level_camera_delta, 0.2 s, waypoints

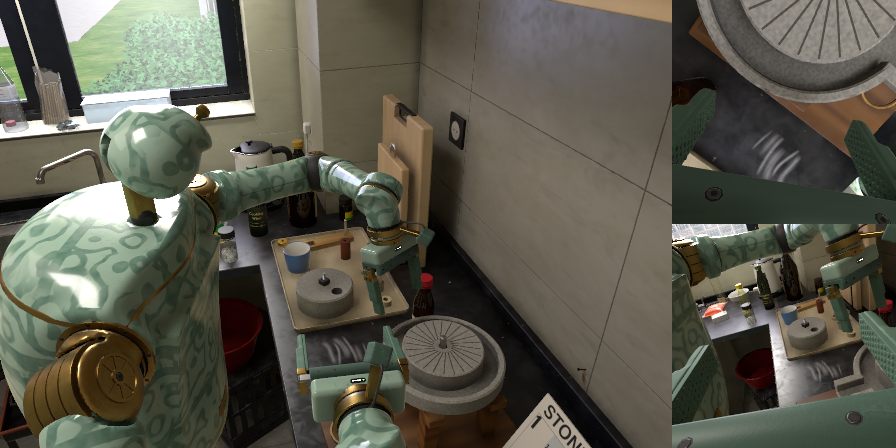R -3 499 548, -13 7 99, 99 1 13, 110. L 104 636 827, 18 97 -17, -74 2 -67, 101. Base. Camera 863, -2 49 87, 100 3 0

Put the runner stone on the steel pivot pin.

R500500500500500500500 L464521549505520504509 B500500500
